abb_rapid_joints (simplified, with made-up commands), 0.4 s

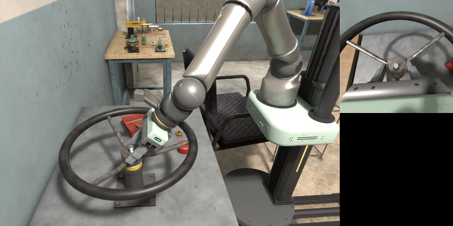R joints -33 40 10 89 -65 34 -90, 631 367 162, 66 0 -75, 0 -100 0, 58. Torso joints 485. Base. Camera 566 852 589, -6 -84 -54, -100 8 0
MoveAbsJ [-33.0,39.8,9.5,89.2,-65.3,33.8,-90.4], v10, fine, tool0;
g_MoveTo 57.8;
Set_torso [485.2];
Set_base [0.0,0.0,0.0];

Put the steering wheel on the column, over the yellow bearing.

MoveAbsJ [-33.1,39.9,9.5,89.2,-65.4,33.8,-90.3], v10, fine, tool0;
g_MoveTo 80.9;
Set_base [-0.2,0.0,0.0];
